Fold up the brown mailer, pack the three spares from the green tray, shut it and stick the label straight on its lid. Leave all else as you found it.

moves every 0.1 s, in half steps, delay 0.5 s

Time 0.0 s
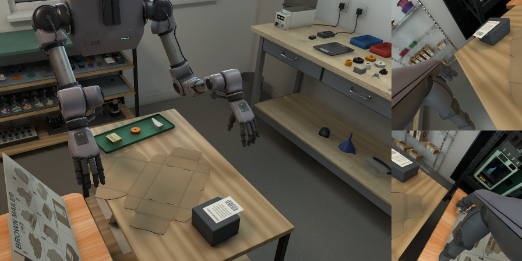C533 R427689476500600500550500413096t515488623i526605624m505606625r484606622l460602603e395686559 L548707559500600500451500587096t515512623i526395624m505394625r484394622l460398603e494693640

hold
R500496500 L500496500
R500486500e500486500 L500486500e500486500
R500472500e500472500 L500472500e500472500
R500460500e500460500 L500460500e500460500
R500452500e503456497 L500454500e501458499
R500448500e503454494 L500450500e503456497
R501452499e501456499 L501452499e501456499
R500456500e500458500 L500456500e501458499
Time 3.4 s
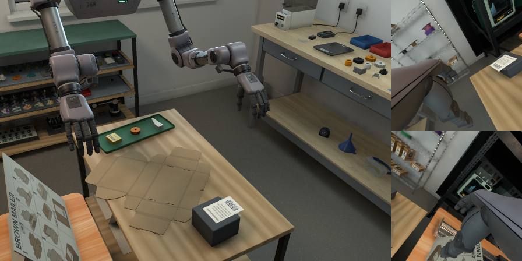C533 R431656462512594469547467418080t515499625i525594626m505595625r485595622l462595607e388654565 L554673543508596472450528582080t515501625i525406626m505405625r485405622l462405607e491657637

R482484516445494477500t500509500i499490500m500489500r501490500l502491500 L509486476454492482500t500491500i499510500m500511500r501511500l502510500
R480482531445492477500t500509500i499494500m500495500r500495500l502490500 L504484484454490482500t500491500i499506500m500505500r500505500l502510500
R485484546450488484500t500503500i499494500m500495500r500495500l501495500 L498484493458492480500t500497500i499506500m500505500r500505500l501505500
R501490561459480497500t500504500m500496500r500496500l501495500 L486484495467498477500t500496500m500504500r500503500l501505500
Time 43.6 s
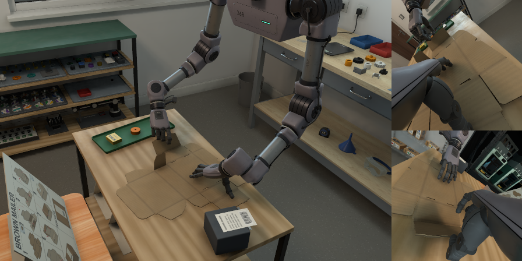C533 R475731578502599489524488404030t514515608i524577609m505544575r489540566l473538560e519659657 L527744524499600499567500425096t517539606i529367605m505364603r481368602l456377585e602662540

R532470466 Lt495496502
R530478467t501501499m500499499 Lm500512509
R527484472t501501500 Lm500513509
R516492485 Lt494496503i500502501
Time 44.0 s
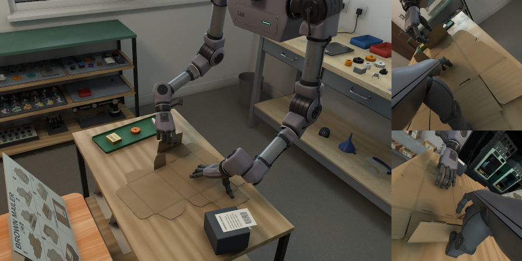C533 R482728569502599488522488403027t516518608i524577609m505544576r489540567l473538560e525660653 L527744524499600499567500426096t516538606i529368605m505364604r481368602l456377585e602662541

R503498500t500500501 Lm500514509
R480504530t500500501 Lm500515510
R460506553t500499501
R450498566 Lm500516510
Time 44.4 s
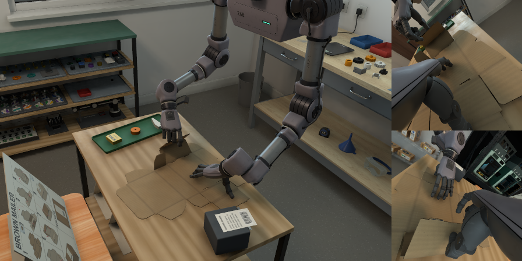C533 R488722563503599488521487403027t516518607i524577609m505543574r489540567l473538560e529661649 L527744524499600499567500426096t516538606i529368605m505364604r481368602l456377585e602662541

R453486561500498500500t500499500 L512534506t494495503m500516510
R477468533501490504500 L512496506m500517510
R509458498502482509500 L516454505503500498500
R539470463501476512500t499500500 L534432499504488502500t499497502i500499500m500513506
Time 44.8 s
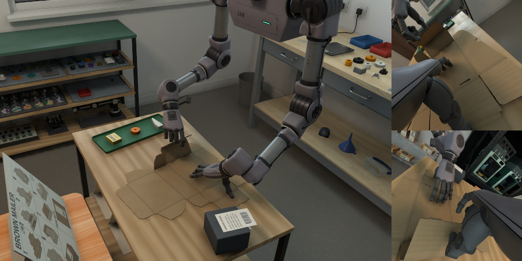C533 R487721564503599487521487403027t516517608i524577609m505543574r489540567l473538560e527660652 L527744524499600499567500426096t515538606i529368604m505364604r481368602l456377585e602662541

R555488440501472512500 L548432496506476505500t504502499m500495497
R562498433502468513500 L561452501508468507500t505504498m500488493
R562500433502468513500 L562464503507464510500m500488493
R560500434502468513500 L564470502507464510500t502502499
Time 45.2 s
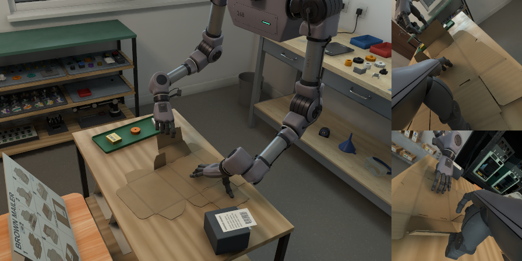C533 R479717573501599488526488404028t516516608i524577609m505543574r489540567l473538560e521659659 L528742525500600500567500426096t510535608i529369605m505374611r481368602l455377584e605663542

R556500442501472512500 L558474501507466510500
R535498461500482507500 L538484501505478506500
L514494502
hold
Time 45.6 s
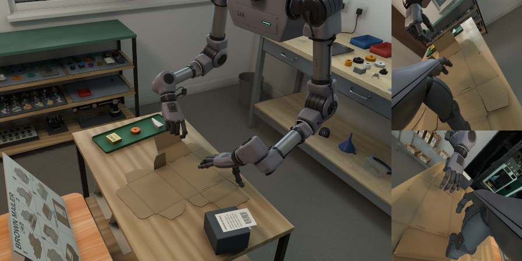C533 R491714561494599489547493412028t515516608i524577609m505543574r489540567l473538560e531662644 L538729525495600503579506440096t514537607i529368605m505371609r481368602l455377584e625658545

hold
hold
hold
R500504500 L500504500
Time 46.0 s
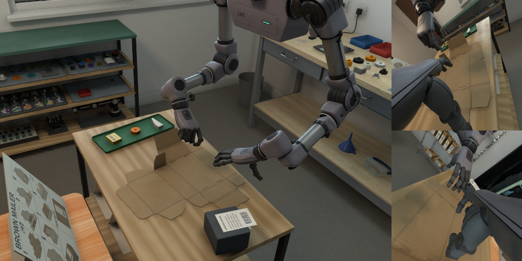C533 R501713551489599488561497421028t515516608i524577609m505543574r489540567l473538560e538662634 L548725525489599506589512457096t515538607i529368605m505367606r481368602l455377584e637653547

hold
hold
hold
hold
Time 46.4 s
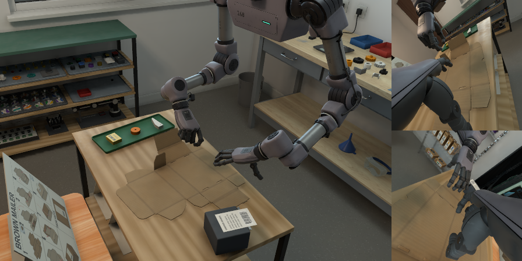C533 R500713551489599488561497421028t515516608i524577609m505543574r489540567l473538560e538662634 L548724525489599506589512456096t515538607i529368605m505367606r481368602l455377584e637653547

Rt500498503i500503505m500500504
Rt500491511i501512513m500505522
Rt500481515i502522515m500527543
Rt500476511i502520509m500552544
Ri501514501m500555526
Rm500533506
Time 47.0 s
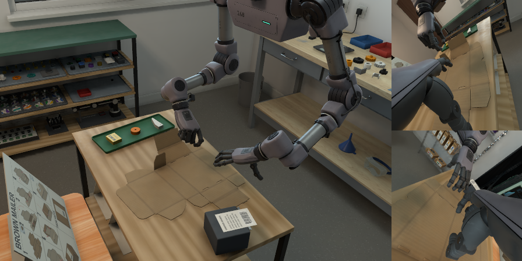C533 R500714551489599488561497421028t515516608i524577609m505543574r489540567l473538560e538662634 L548725525489599506589512456096t515538607i529368605m505367606r481368602l455377584e637653547

Rt500497499m500516499
hold
hold
Rt500499500
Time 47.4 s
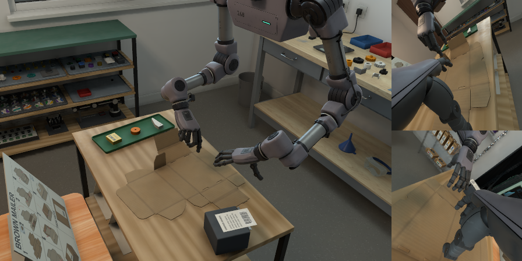C533 R500714551490599488561497421083t515493624i526602626m505581624r489540567l473538560e538662634 L548725525489599506589512456096t515538607i529368605m505367606r481368602l455377584e637653547

Lt500497503i499504505m500511505r500503502
Lt500489509i498513513m500547508r503532512l502510510
Lt500482513i498518515m500577487r507574500l510548521
Lt500480512i498520513m500569467r507580471l516578498
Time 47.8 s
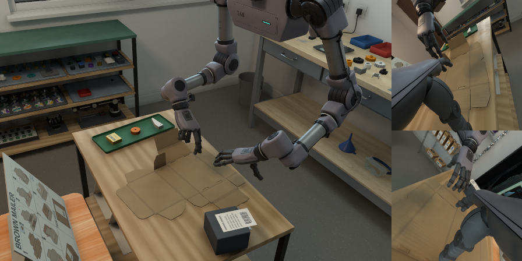C533 R500714551490599488561497421096t515488623i526605624m505606625r489540567l473538560e538662634 L548725525489599506589512456096t515538607i529368605m505367606r481368602l455377584e637653547

Lt500485507i498516508m500538463r504553454l514569462
Lr501518468l506533456
Lr500504486
Lm500501498r500501495l500500493
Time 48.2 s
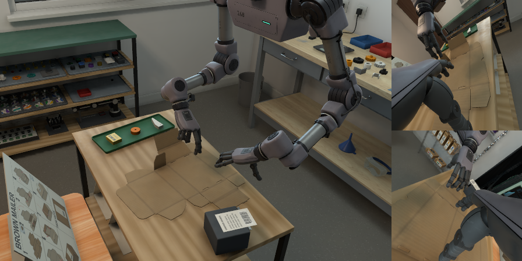C533 R500714551490599488561497421096t515488623i526605624m505606625r489540567l473538560e538662634 L548725525489599506589512456096t515531613i528375614m505401614r483389612l457384593e637653547

hold
Rm500490500
Rm500466493
Rm500446471
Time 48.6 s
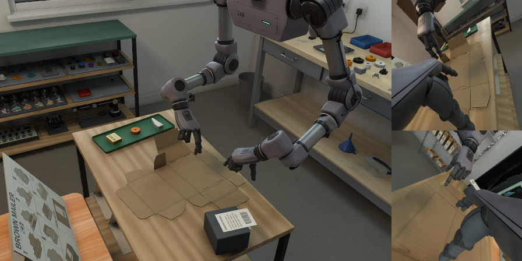C533 R500714551490599488561497421096t515488623i526605624m505606625r489540567l473538560e538662634 L548725525489599506589512456072t515512623i526395624m505456575r489459569l473462562e637653547

Rm500452457
Rm500475463
hold
Rm500498493
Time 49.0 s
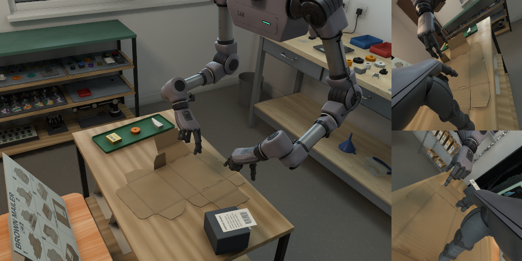C533 R500714551490599488561497421095t515488623i526605624m505591624r489540567l473538560e538662634 L548725525489599506589512456072t515512623i526395625m505456575r489460566l473462560e637653547

Rm500500495
Rm500500496
Lt500505498i501494497m500498507r500500502
Lt500513494i502484491m500482528r500496520l500501509
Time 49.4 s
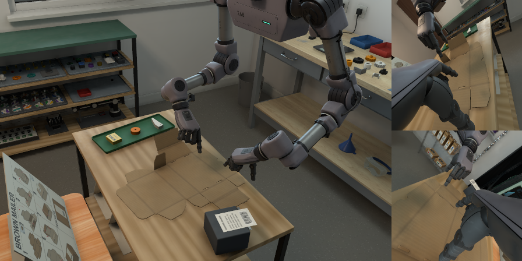C533 R500714551490599488561497421071t515488623i526605624m505544579r489540567l473538560e538662634 L548725525489599506589512456072t515512623i526395625m505456575r489460566l473462560e636653547

Lt500520489i502479486m500444538r498465544l498487535
Lt500519487i503478483m500420522r494428539l490448543
Li502486487r493417512l483417513
Lt500507494i501493492m500468493r495446493l485432488
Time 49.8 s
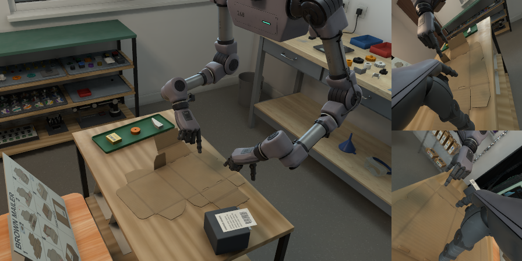C533 R500714551490599488561497421071t515488623i526605624m505544574r489540567l473538560e538662634 L548725525489599506589512456073t515513623i526394624m505456577r489460567l473462560e636653547

Lt500503497m500486493r498476489l493467481
Lr499491494l498490490
Ll499496495
R500502507499502498500t500502501i500497501 L494502499500502500500i500502502m500502502r500501502l500499499
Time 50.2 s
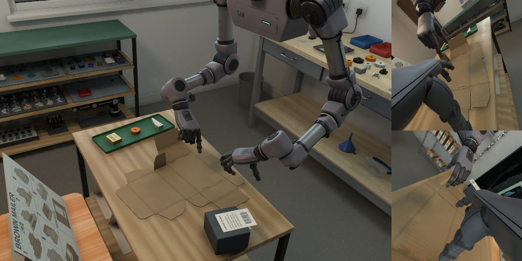C533 R500714551489599488561497421071t515488623i526605624m505543574r489540567l473538560e538662634 L548725525489599506589512456096t515535610i529370608m505380612r484393614l463411605e636653547

R502506526499508496500t500506501i499494501 L479510499498512497500t500497502i500501501m500501501
R506510544500516493500t500509501i499491501 L462516499496520495500t500500499r500500501l500499499
R504512552500518493500t500511501i499491500 L454516500495524494500t500499500i500501500m500501500r500501500l500500501
R506512551498518491500t500511500i499491499 L456516498495524494500t500501499i500501501m500501501
